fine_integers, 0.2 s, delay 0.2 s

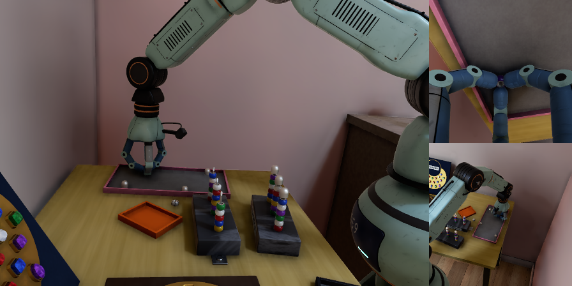R 561 -135 829, 0 0 -100, 58 82 0, 10, tips 0 -13 132, 11 6 132, -11 7 132. Base. Camera 344 601 1150, 6 -95 -29, -99 -9 9
56147,-13452,82930,9492,29947,-81,994,0,-1269,13206,1149,622,13204,-1135,666,13242,0,0,0

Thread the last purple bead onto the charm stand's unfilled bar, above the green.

53669,-10339,86884,8999,30134,-87,756,0,-1254,13152,1046,535,13109,-947,578,13184,-18,18,-3
